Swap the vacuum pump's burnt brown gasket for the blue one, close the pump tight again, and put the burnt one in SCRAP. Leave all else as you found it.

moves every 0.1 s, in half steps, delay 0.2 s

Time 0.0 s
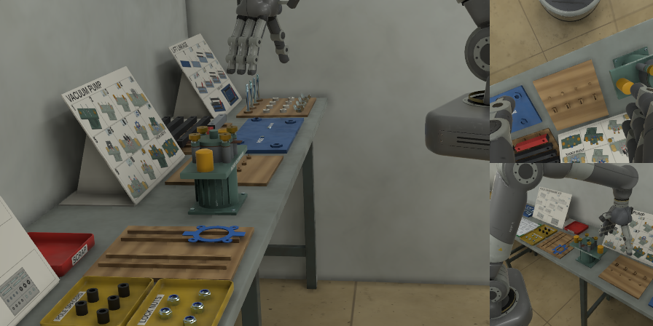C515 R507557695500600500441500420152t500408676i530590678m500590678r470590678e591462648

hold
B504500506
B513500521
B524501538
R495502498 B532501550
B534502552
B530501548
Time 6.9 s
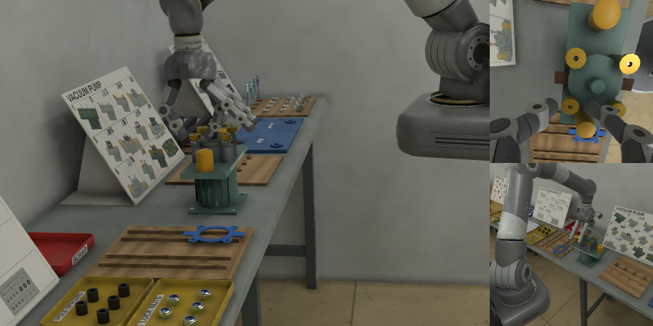C515 R467585637500600500599500485036t500469676i530624657m500528678r470624657e552471614

hold
R500500500t500504500m500495500
Rt500504500m500495500
Rt500504500m500495500
Rt500501500m500495500
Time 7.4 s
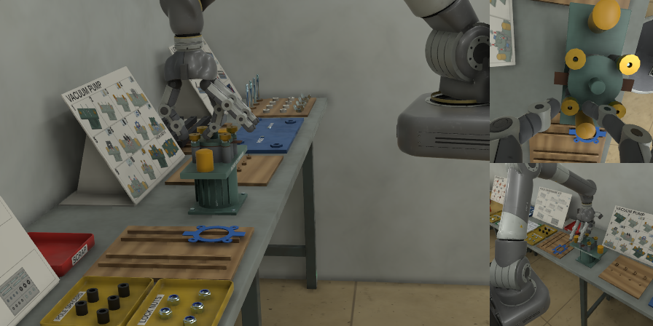C515 R467585637500600500599500485029t500473676i530624657m500525678r470624657e552471614

Rt500499500m500495500
Rt500502499m500498499
R500500500500492500500t500504499i500495505m500496498r500495505
R498500501500454500500i500493506r500493506
R499500503500412500500t500504499i500493506r500493506
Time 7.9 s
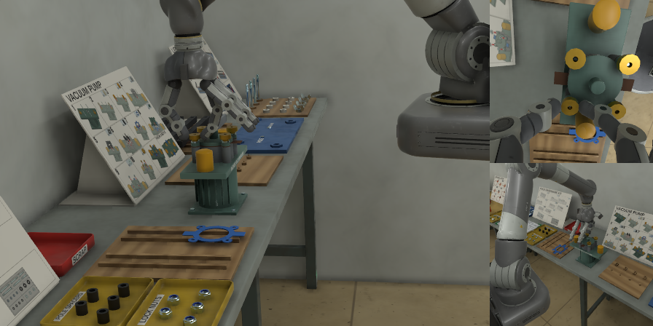C515 R467585637500600500599500486023t500474676i530624657m500520678r470624657e552471614

R499500503501396502500i500494505m500496499r500494505
R500500500500392500500i500494504r500494504
R500498500500392500500
R500500500500394500500i500497502r500497502
R500500500500396500500i500495503r500495503
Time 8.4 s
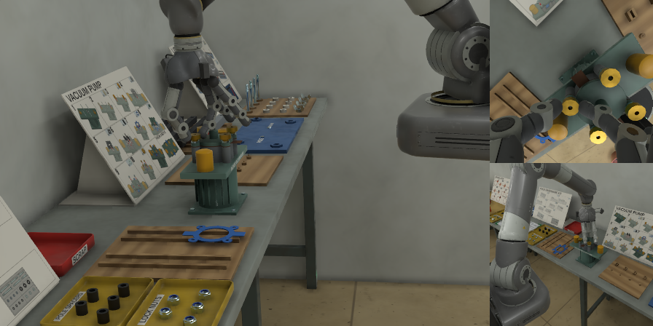C515 R467585637500600500574500567021t500475675i530614666m500520678r470614666e553470620

R500500500500398500500
R500500500497398499500
R500498500499398498500
R500500500500398500500
R500500500498398501500
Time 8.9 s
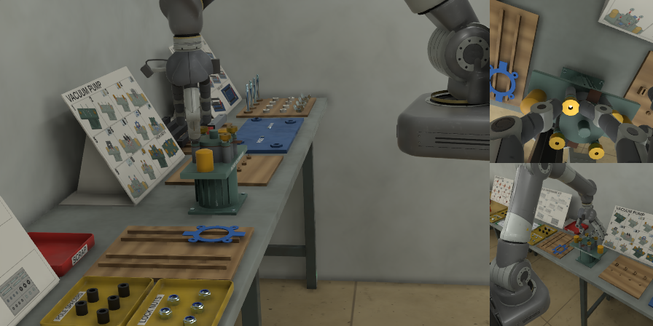C515 R467585637500600500483500599021t500475675i530608669m500520678r470608669e553469627

R500498500500398500500
R500500500500400500500
R500500500500400500500
R500500500500398500500
R500500500500398500500
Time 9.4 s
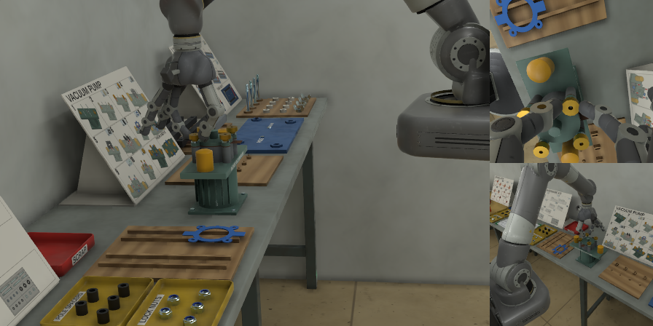C515 R467585637500600500408500540021t500476675i530608669m500520678r470608669e554469634

R500500500499398498500
R500500500499398498500
R502500499500398500500
R502500499500400500500
R500500500500400500500
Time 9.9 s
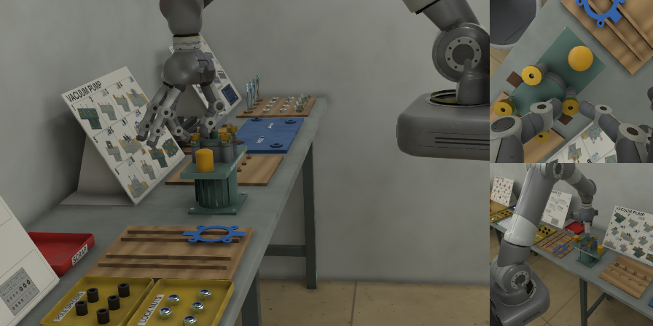C515 R467585637500600500417500444021t500475675i530608669m500520678r470608669e554469641

R500500500500398500500
R503498501500398500500
R502500499500398500500
R500500500500398500500
R501500502500398500500t500502500m500497499
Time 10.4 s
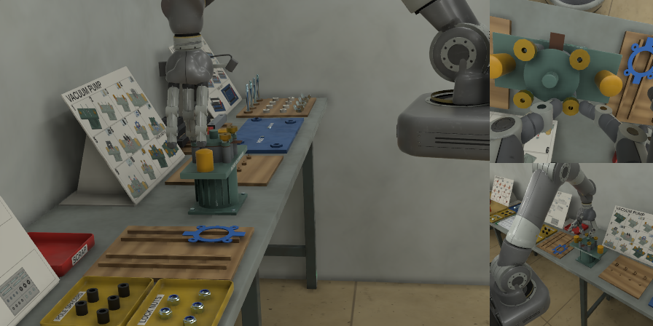C515 R467585637500600500501500400021t500475675i530608669m500520678r470608669e554470647

R501500502500400500500t500501500m500499500
R501500502500404500500t500499500m500501500
R500500500500438500500m500501500
R500500500500478500500
hold
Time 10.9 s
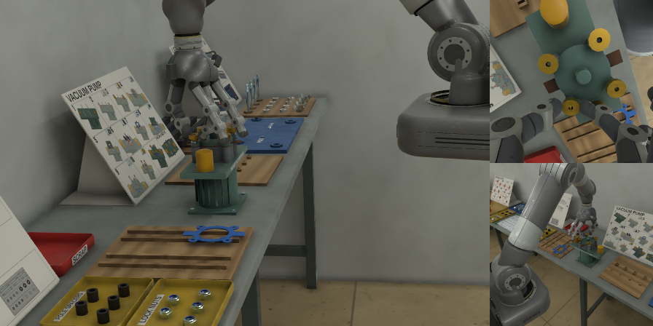C515 R467585637500600500581500442023t500475676i530608669m500521678r470608669e554472654

hold
R500500500500546500500
R499498498500590500500
R499496498500602500500t500501500
R500498500500602500500i500504498m500501500r500504498
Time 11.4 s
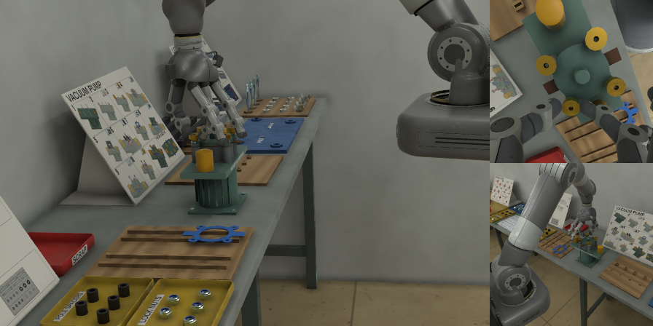C515 R467585637500600500568500427024t500474675i530608669m500522678r470608669e554472654

R500498500500602500500i500505497r500505497
R500498500500602500500m500501500
R500498500500602500500i500501499r500501499
R500498500500602500500
R500498500500600500500
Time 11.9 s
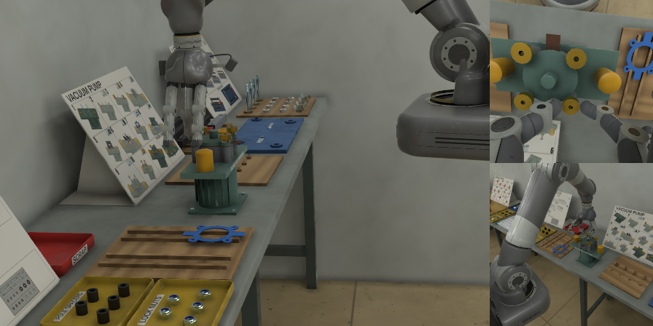C515 R467584637500600500475500403024t500475675i530613666m500523678r470613666e554470646

R500498500500600500500
R499498503500602500500i500504497r500504497
R499498503500602500500i500508494r500508494
R500500500500602500500i500508494r500508494
R500500500500602500500
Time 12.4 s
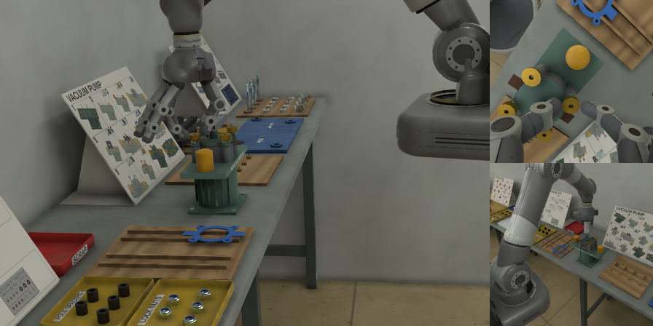C515 R467584637500600500405500468025t500475675i530614665m500523678r470614665e554469640

R501500502500600500500i500503498r500503498
R501500502500600500500t500499500i500503498r500503498
R500500500500602500500
R500500500500602500500
R502500499500602500500i500501499r500501499
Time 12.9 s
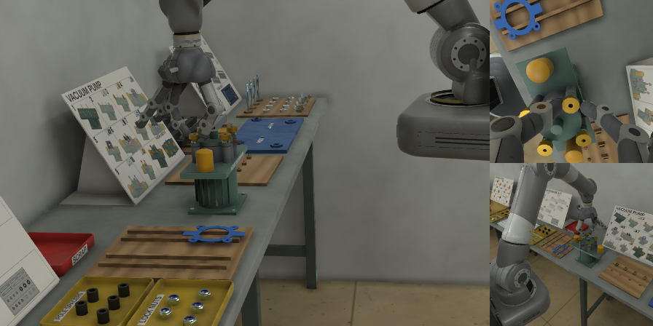C515 R467584637500600500421500562025t500475676i530623659m500523678r470623659e554469633

R502500499500602500500i500502498r500502498
R500502500501600502500
R500502500500600500500i500503497r500503497
R502502499500602500500
R503502501502604499500
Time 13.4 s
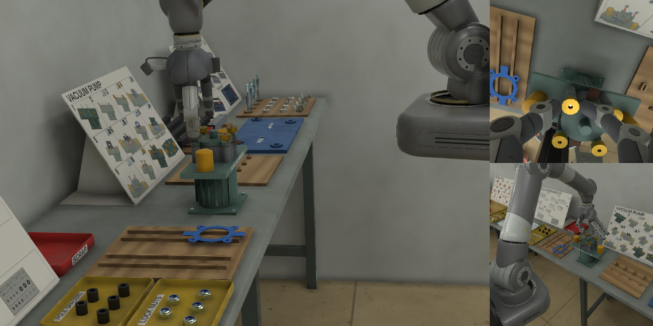C515 R467584637500600500509500600025t500474676i530622660m500523678r470622660e554469627

R503502501502606499500i500504496r500504496
R500502500500606500500
R500502500500606500500t500503500i500503497m500496500r500503497
R502502499500606500500t500504500m500496500
R500502500501600502500t500499500m500495500
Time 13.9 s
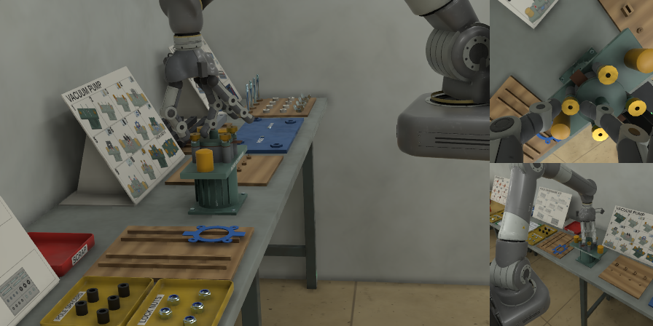C515 R467584637500600500590500544025t500474676i530622659m500522678r470622659e553470619

R500500500502564499500t500501500i500503497m500498499r500503497
R500500500502522499500t500503499i500500499m500496498r500500499
R500500500500502500500i500498502r500498502
Rt500504499i500497502m500495498r500497502
R500500500500494500500i500498501r500498501
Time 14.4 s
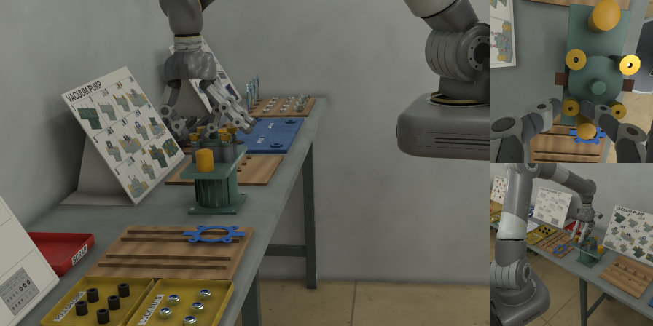C515 R467585637500600500599500485021t500475676i530619662m500520678r470619662e552471613

R500500500500458500500i500499501
R500498500500416500500m500495499r500502499
R501498502500396500500
R500500500500392500500
R500498500500392500500
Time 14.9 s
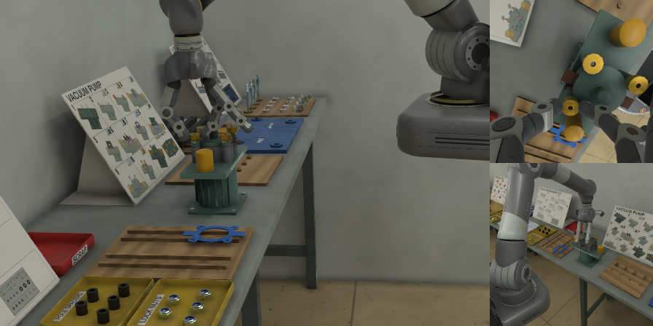C515 R467585637500600500596500528020t500476676i530615666m500520678r470613667e552470616

R500498500500394500500
R500500500498396501500i500499500r500499501
R500500500497396499500
R498500501500398500500
R500500500500400500500
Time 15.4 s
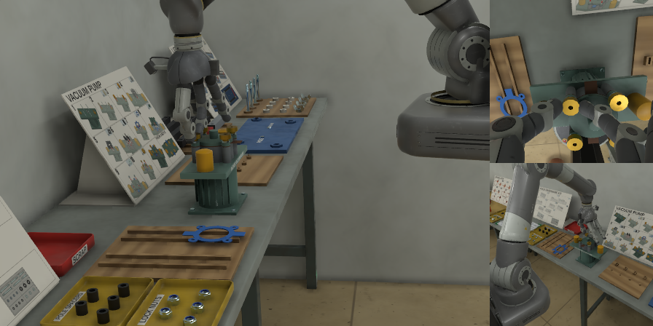C515 R467585637500600500524500597020t500476676i530614666m500520678r470615665e553469624

R500498500500398500500
R498500501500398500500
R500500500500400500500
R500500500500398500500
R500500500499398498500
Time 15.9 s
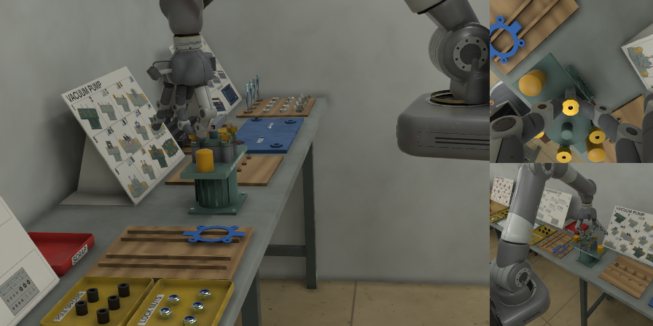C515 R467585637500600500432500573020t500476676i530609669m500520678r470614666e554469631

R500500500499398498500
R500500500500398500500
R502498499500400500500
R502500499500398500500
R500500500500398500500
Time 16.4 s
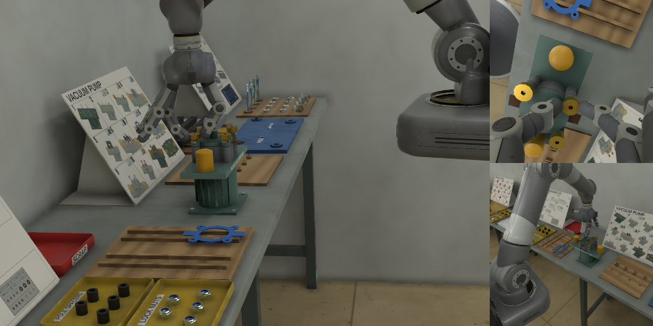C515 R467585637500600500401500483020t500476676i530609669m500520678r470614666e554469637

R502500499500400500500
R502500499500398500500
R502500499499398498500
R502500499499398498500
R500500500500398500500
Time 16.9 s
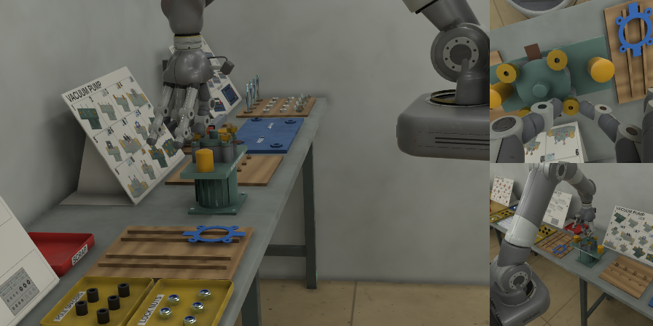C515 R467585637500600500461500408020t500476676i530609670m500520678r470614666e554469644

R501500502501400502500
R503500501500400500500t500502499i500505496m500496498r500501499
R503500501500398500500t500501500i500502499m500498500r500501500
R501500502500402500500t500499500i500501500m500501500
R500498500500434500500t500498500m500502500r500501500
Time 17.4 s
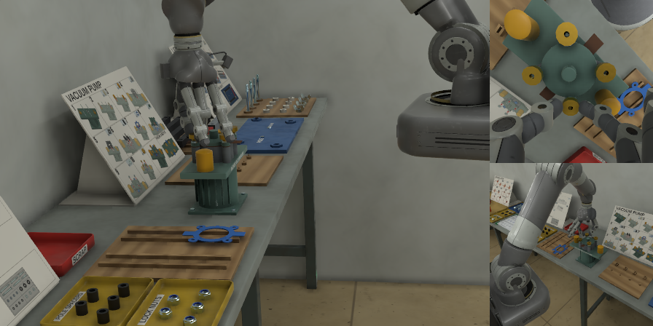C515 R467585637500600500556500417021t500476676i530609670m500520678r470614666e554471651

R500500500500476500500m500502500
hold
R500500500
R500500500500504500500
R500500500500536500500
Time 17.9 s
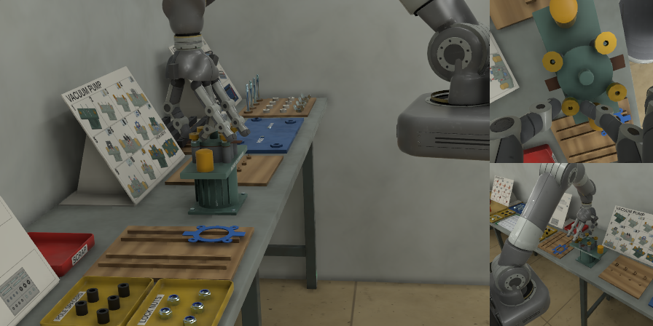C515 R467585637500600500584500445025t500474676i530608670m500522678r470614666e554472654

R500498500500578500500
R499496498500598500500t500501500i500508494m500502500r500506495
R499496498500602500500i500507495
R500498500500602500500i500513490m500501500r500505496
R500498500500602500500r500505496
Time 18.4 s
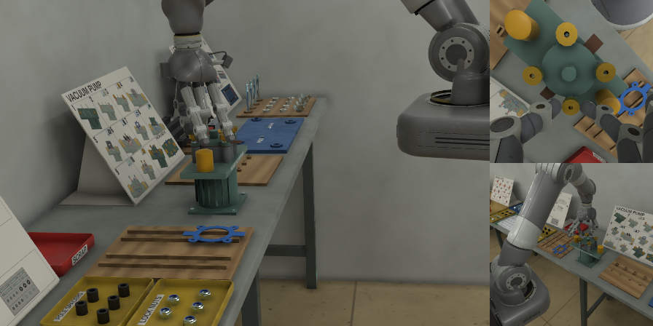C515 R467584637500600500538500407026t500474676i530610669m500523678r470614666e554471651

R498498501500600500500i500506495r500505496
R498498501500600500500i500505496r500505496
R500498500500602500500r500505496
R500498500500602500500r500505495
R500498500500600500500r500504496
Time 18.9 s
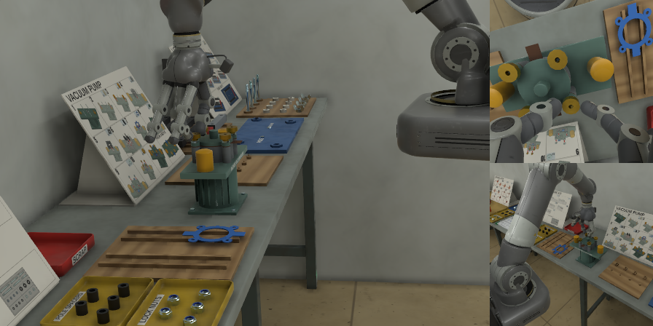C515 R467584637500600500443500418026t500474676i530623659m500524678r470619662e554470644

R501500502500602500500i500502498r500504496
R501500502500602500500r500503497
R500498500500600500500i500503497
R500498500500600500500
R501500502500602500500r500503497
